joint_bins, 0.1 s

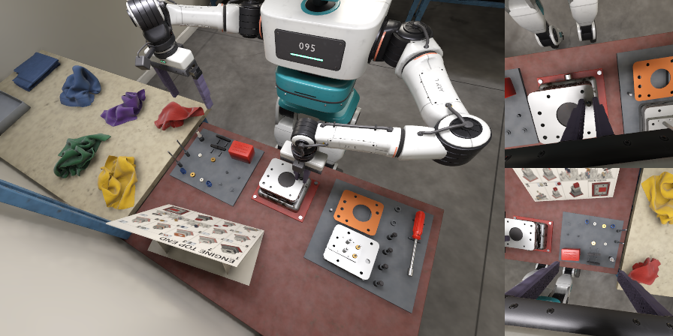R joints 114 59 -81 108 -68 113 -125, 383 -285 359, 0 0 -100, 0 -100 0, 128. L joints 92 32 -99 112 89 -83 80, 393 99 124, 0 0 -100, 0 100 0, 18. Torso joints 380. Base. Camera 724 209 866, -35 -34 -88, -47 87 -15

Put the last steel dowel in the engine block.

128 128 128 128 128 128 128 255 130 128 130 129 131 126 128 35 128 128 128 128
